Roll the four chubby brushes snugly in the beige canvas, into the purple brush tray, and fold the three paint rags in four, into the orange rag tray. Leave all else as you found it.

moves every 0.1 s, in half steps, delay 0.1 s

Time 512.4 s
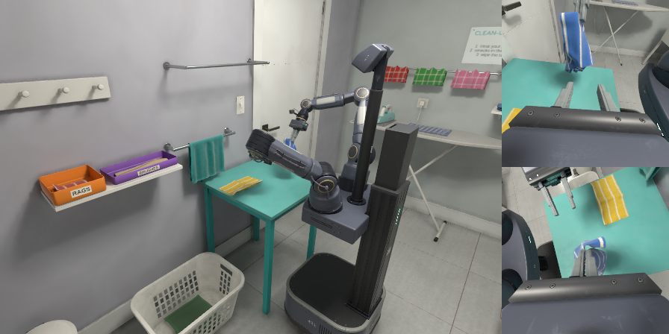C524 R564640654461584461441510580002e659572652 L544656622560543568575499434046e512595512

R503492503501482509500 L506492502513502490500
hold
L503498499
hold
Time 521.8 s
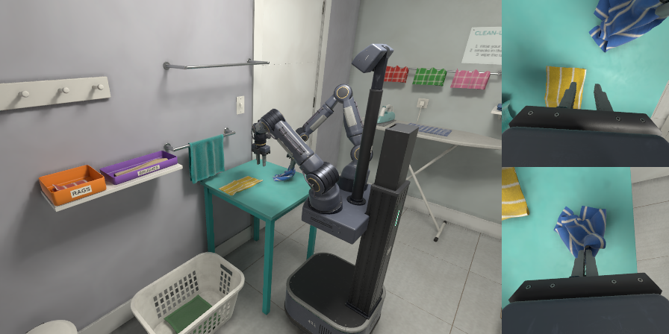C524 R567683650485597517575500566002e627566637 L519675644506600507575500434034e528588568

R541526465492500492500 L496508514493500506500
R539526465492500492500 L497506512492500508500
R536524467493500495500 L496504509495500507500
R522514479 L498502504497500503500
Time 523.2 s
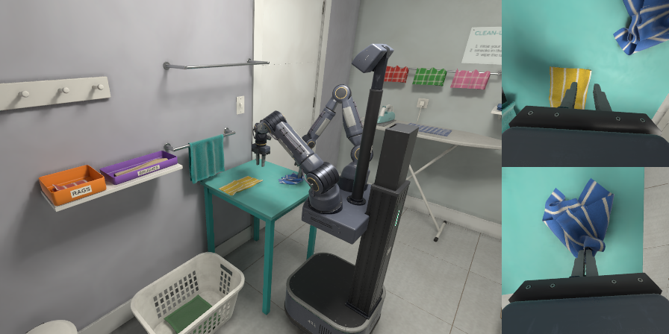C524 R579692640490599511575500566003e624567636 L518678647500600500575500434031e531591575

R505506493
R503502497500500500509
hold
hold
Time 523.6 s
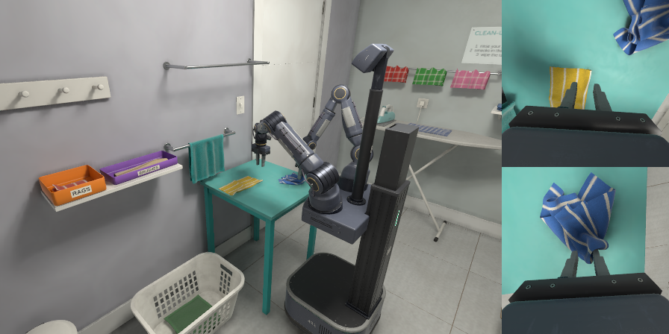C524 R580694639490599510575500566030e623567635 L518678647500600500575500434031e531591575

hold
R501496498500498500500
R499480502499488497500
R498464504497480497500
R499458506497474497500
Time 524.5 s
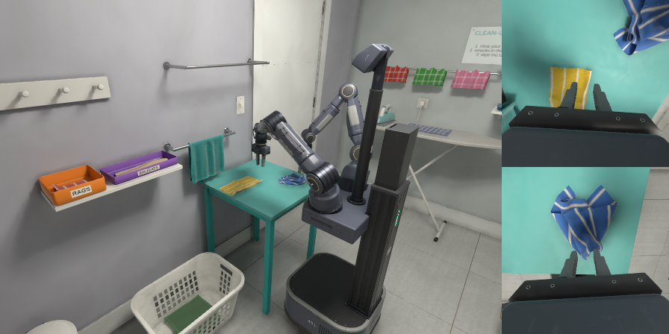C524 R579682641492600505556500583030e637565639 L518678647500600500575500434031e531591575

R492490514499466497500
R490498518502464496500
R491500516501462498500
R492498514501462498500
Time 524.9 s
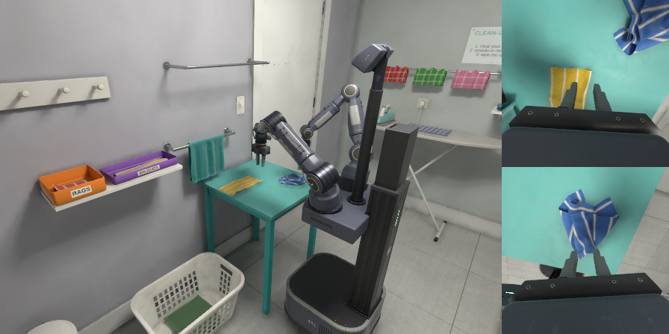C524 R578680644493600503533499594030e638567642 L518678647500600500575500434031e531591575

R491498516501462498500
R491498516501462498500
R492498518501462498500e499516523
R493498517502464496500e499516523
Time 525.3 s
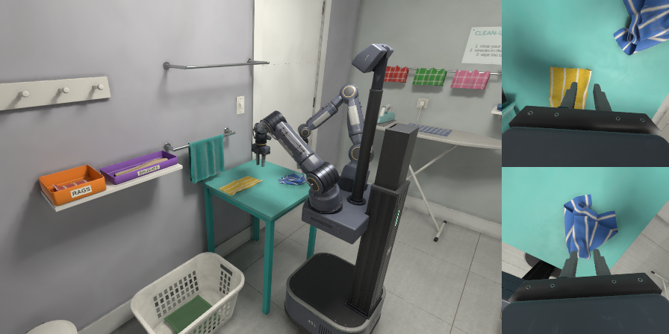C524 R576680647494600502509499600030e638568645 L518678647500600500575500434031e531591575

R493498517502464496500
R491498516501464498500
R491498516501462498500
R491498516501462498500
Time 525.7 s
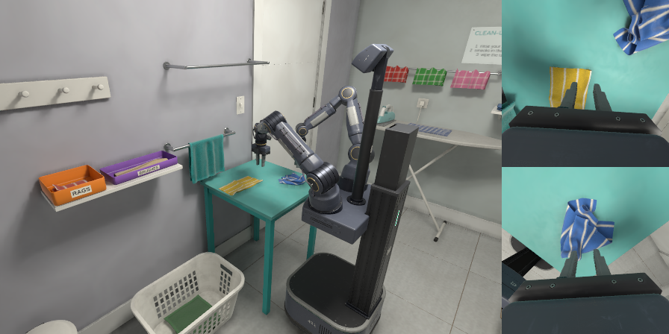C524 R574679652496600501478499598030e637572650 L518678647500600500575500434031e531591575

R491496516501464498500
R493498517501464498500
R491498516501462498500
R491498516502462496500
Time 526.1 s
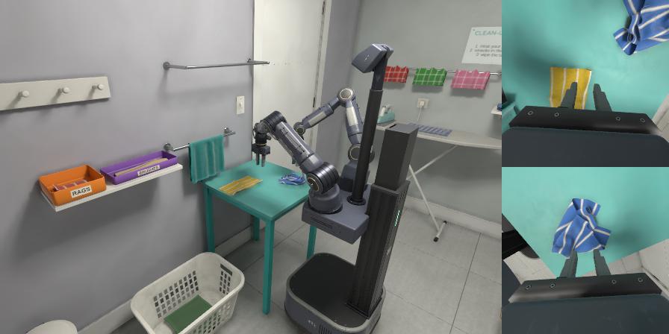C524 R572679655497600500455499589030e637574652 L518678647500600500575500434031e531591575

R491496516502462496500
R493498517501464498500
R492498518501464498500
R492504514501464498500
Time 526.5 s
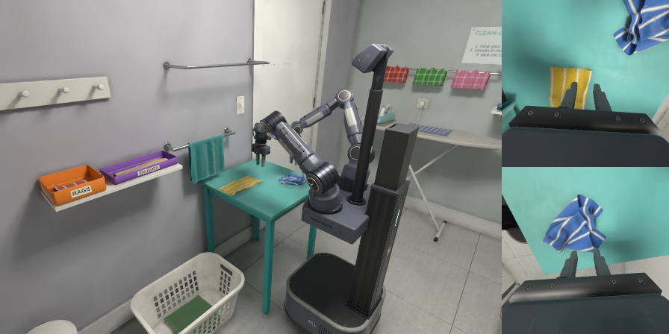C524 R570679660499600500430500571030e636577656 L518678647500600500575500434031e531591575

R493512510500468500500
R496516509500470500500
R494516508500468500500
R494514508500468500500
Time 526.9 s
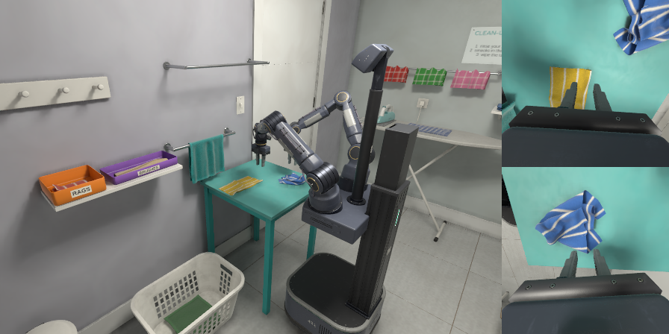C524 R568682662500600500415500552030e634581660 L518678647500600500575500434031e531591575

R496516509500468500500
R496514509500470500500
R494514508500470500500
R494514508502470501500
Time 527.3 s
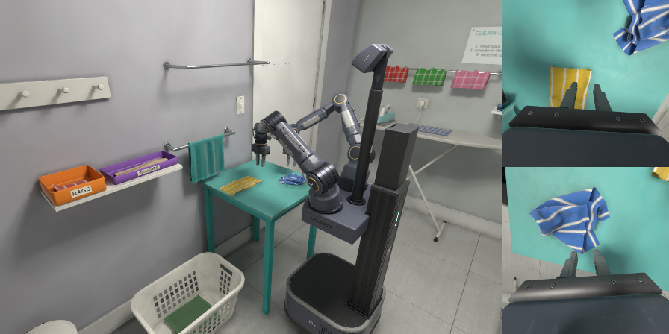C524 R567685664500600500405501531030e633584663 L518678647500600500575500434031e531591575

R494516508502468501500
R494516508500468500500
R495516511500468500500
R495514511499470502500
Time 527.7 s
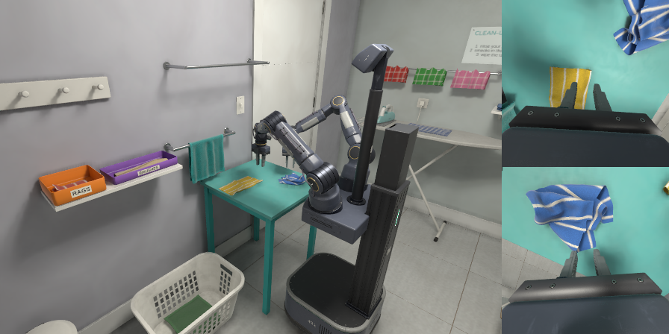C524 R566689667501600500400501507030e631588665 L518678647500600500575500434031e531591575

R494514508499472502500
R497508503500482500500
hold
hold
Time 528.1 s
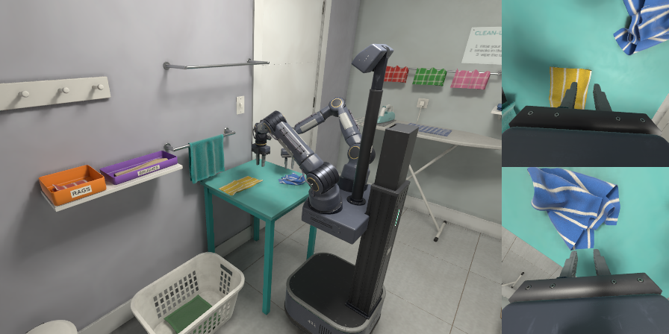C524 R565691668500600499400500491030e631590667 L518678648500600500575500434031e531591575

hold
hold
R497510501500502500500
R492524503500504500497
R490530502500506500500
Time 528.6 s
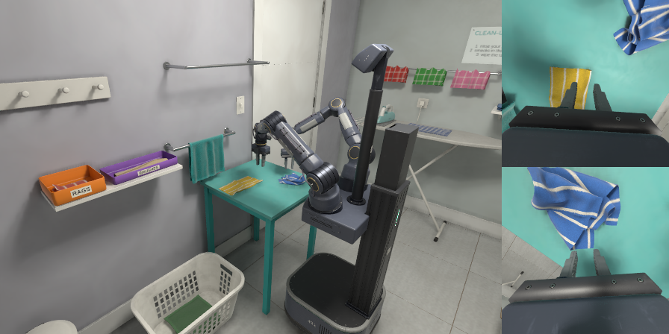C524 R564693669500600500400500492030e630592668 L518678647500600500575500434031e531591575

R490530502502506501500
R490528502502506501500e484524511
R493528501
R499522497500504500500
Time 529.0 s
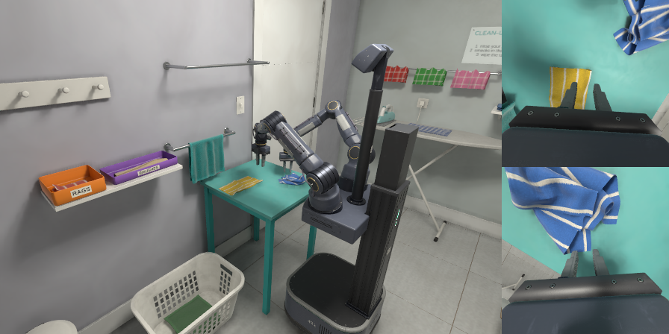C524 R562699670500600500400500495027e627595669 L518678647500600500575500434031e531591575

R508514492
R511508490
R510508491
R507508494
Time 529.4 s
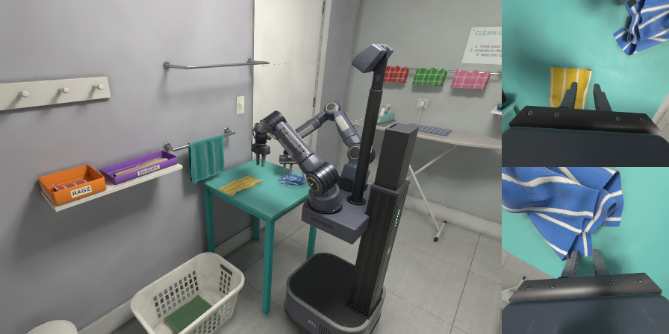C524 R563703668500600500400500497027e626597670 L518678647500600500575500434031e531591575

R504508495
R502506496
R501506498500500500497
hold
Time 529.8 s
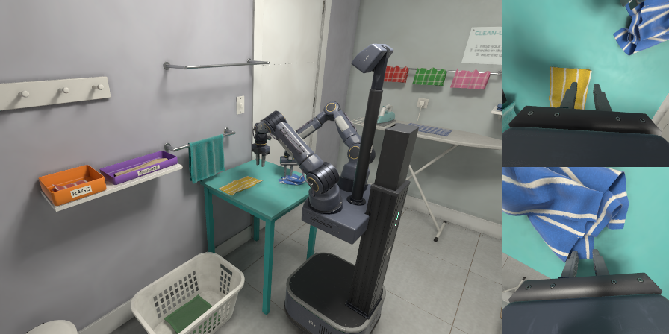C524 R564704668500600500400500497027e626597670 L518678647500600500575500434031e531591575

hold
R501504498500500500497
hold
hold
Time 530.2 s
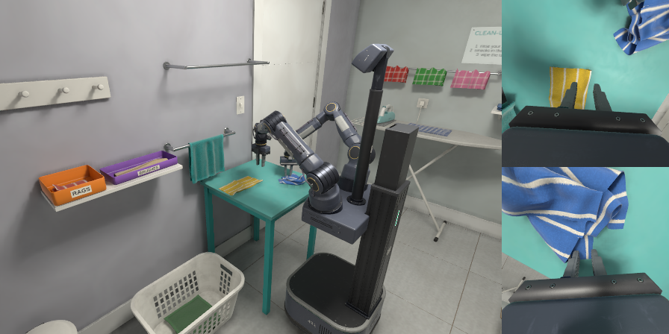C524 R564704668500600500400500497022e626597670 L518678647500600500575500434031e531591575

hold
R502504496500498500497
hold
R503504497500500500500
hold
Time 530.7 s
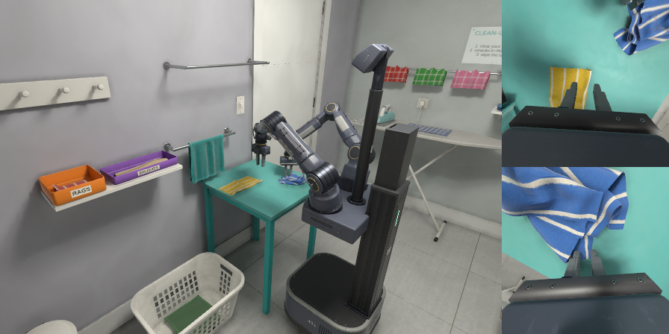C524 R564704668500600500400500497019e626597670 L518678647500600500575500434031e531591575

R503504499500500500495
hold
R501504498
hold
R501504498500500500496
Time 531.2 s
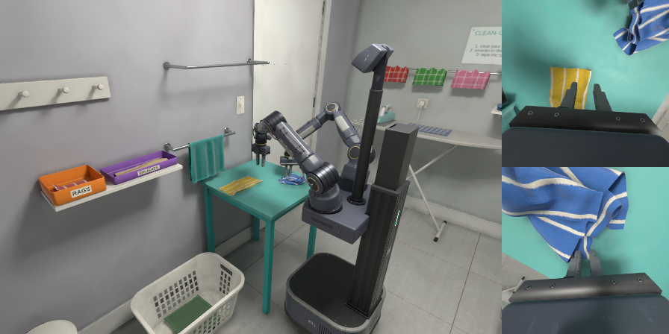C524 R564704668500600500400500497015e626597670 L518678647500600500575500434031e531591575

hold
hold
hold
R501504498500500500496
hold
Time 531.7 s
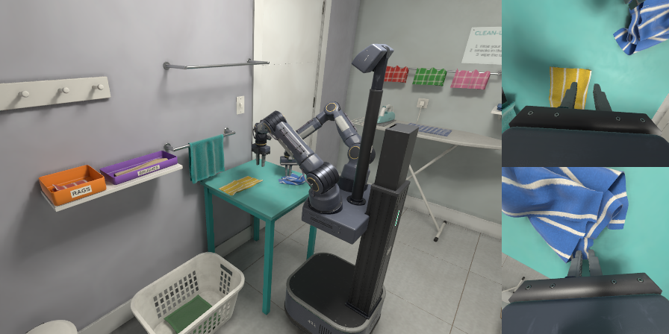C524 R564704668500600500400500497008e626597670 L518678647500600500575500434031e531591575

R503504497500500500497
hold
hold
hold
R503504499499500497497
